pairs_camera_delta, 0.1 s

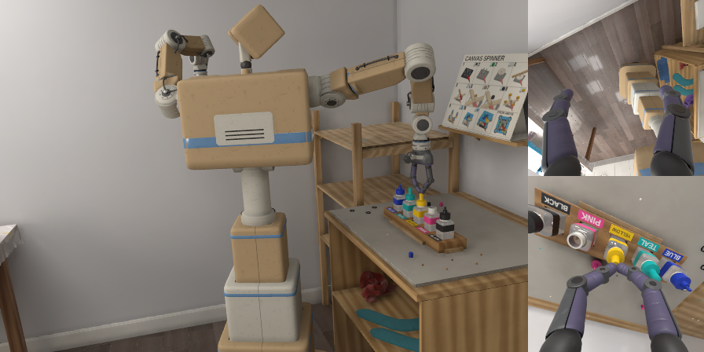R 559 48 1720, 8 97 24, -53 -17 83, 0, tips 0 -6 145, 0 7 147. L -263 -284 2142, 8 97 24, 99 -4 -15, 126, tips 0 75 146, 0 -74 147. Base. Camera 679, -8 -97 -24

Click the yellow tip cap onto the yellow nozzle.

R: position x=-2 y=+1 z=+0 thumb thumb_x=+0 thumb_y=+30 thumb_z=-21 index index_x=+0 index_y=-45 index_z=-37 | L: position x=-1 y=+0 z=+0 | base forward=+0 left=+0 turn_left=+0.0
